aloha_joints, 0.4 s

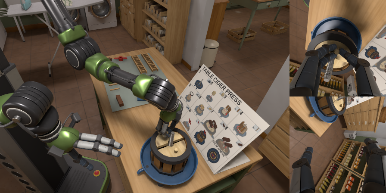R joints -8 -17 133 0 -106 0, 458 -171 295, 76 10 -64, 63 9 77, 126, tips 0 -75 146, 12 74 147, -12 74 147. L joints -22 25 68 -35 -84 -101, 618 58 174, -2 -8 -100, 57 82 -7, 3, tips 0 11 145, 12 -11 146, -12 -8 147. Torso joints 822. Base. Camera 639 -407 773, -18 72 -67, 97 25 1
[-0.385, 0.444, 1.181, -0.604, -1.463, -1.770, 0.02, 0.000, 0.011, 0.145, 0.012, -0.011, 0.146, -0.012, -0.008, 0.147, -0.134, -0.291, 2.322, 0.001, -1.849, -0.001, 1.00, 0.000, -0.075, 0.146, 0.012, 0.074, 0.147, -0.012, 0.074, 0.147, 0.822, 0.000, 0.000, 0.000]

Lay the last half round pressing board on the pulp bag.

[-0.385, 0.450, 1.134, -0.608, -1.429, -1.746, 0.00, 0.000, 0.006, 0.144, 0.012, -0.005, 0.144, -0.012, -0.004, 0.145, -0.134, -0.290, 2.321, 0.001, -1.849, -0.001, 1.00, 0.000, -0.075, 0.146, 0.012, 0.074, 0.147, -0.012, 0.074, 0.147, 0.822, 0.000, 0.000, 0.000]
